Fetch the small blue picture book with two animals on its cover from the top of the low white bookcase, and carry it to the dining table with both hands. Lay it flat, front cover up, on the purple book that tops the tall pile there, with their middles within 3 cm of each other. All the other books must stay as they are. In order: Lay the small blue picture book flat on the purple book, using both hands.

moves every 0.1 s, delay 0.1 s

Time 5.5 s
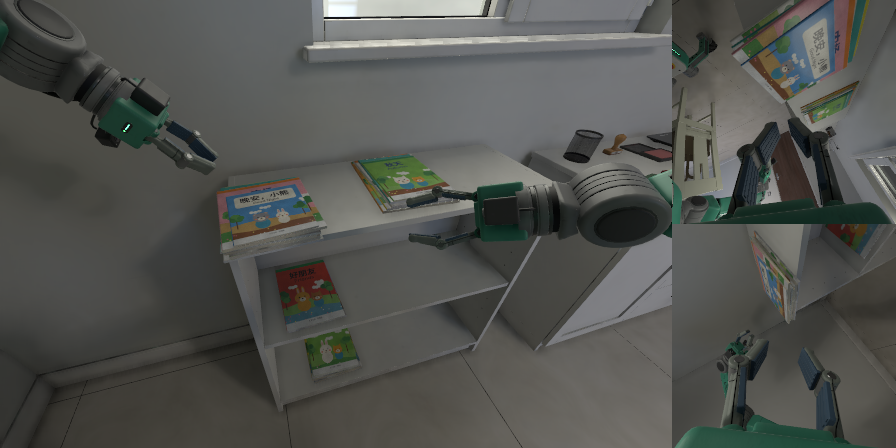C538 R531562333413535534505576435040e653524278 L450549356560577523489479597014e394480265

R484508502505500498489 L507508511502500506486
R480510503507500498500 L509511514502500508500
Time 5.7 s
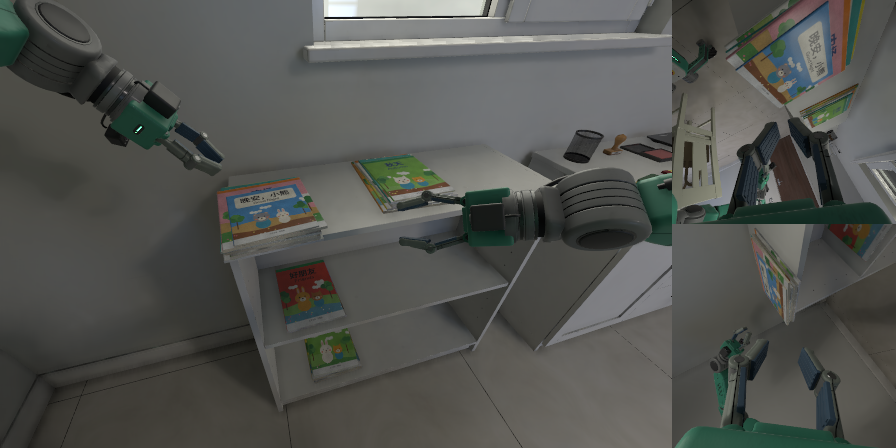C538 R528564333413535535506578437040e651527281 L451550359557579524490478597010e397480267

R474512504509500498500 L511514518502501510500
R471514505511500497500 L513517521502501511500
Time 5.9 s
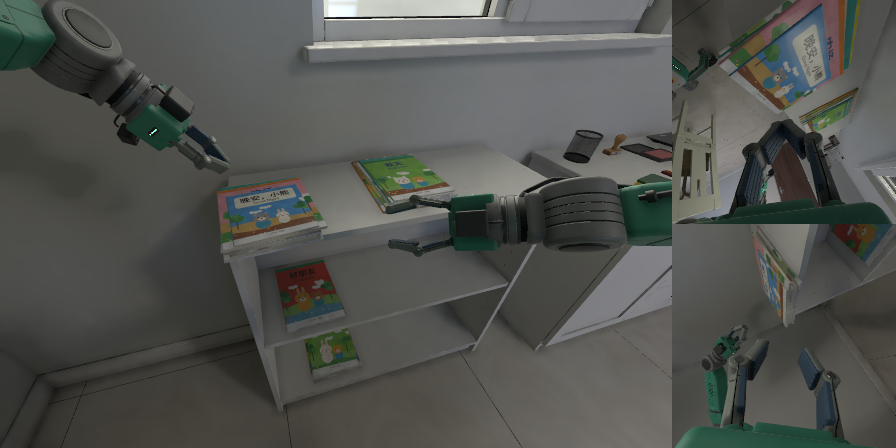C538 R522567335414535537508582443029e648533289 L454554363550583525492475597000e405481272

R467516508513500496500 L514520524503501513500
R463518509515501495500e471544534 L515522525504501516500
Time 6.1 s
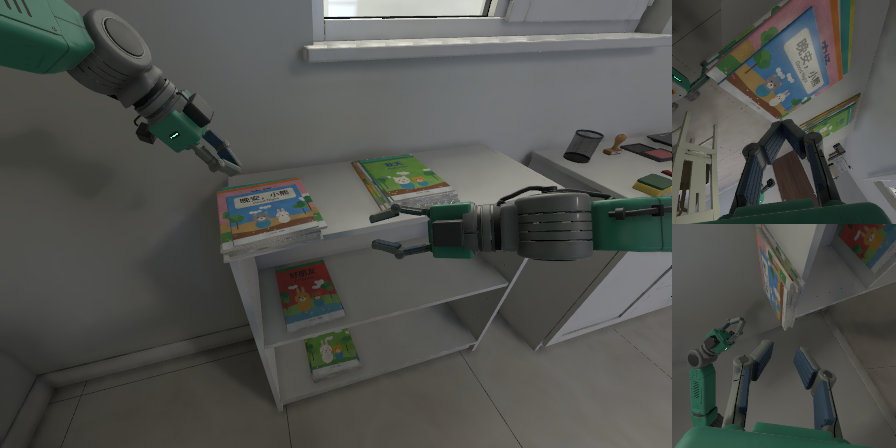C538 R517569335414534539510585448029e645535292 L456557367545585525495474596000e408482274

R464519509516501495500e468552529 L515523525505502518500
R468518509517500495500e470551521 L513523523505501518500
